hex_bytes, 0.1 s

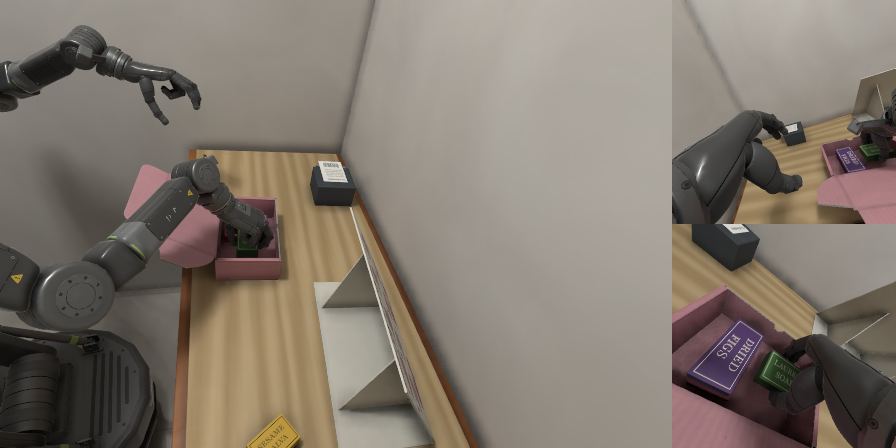R -96 647 635, 0 100 0, 99 0 17, 45, tips 16 18 124, 24 78 125, 7 78 125, -10 43 56, -22 42 51. L -298 436 831, 55 81 -18, -81 47 -35, 67, tips 15 -6 124, 24 -87 125, 6 -88 126, -10 -40 66, -22 -39 59. Base. Camera 716, 12 65 75, 98 -19 0

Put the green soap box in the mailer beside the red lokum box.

80480287C800800800AFC8008008008008008008008008008008008008008008008008008008008008004CA800800800800800800800800800800800800800800800800800800
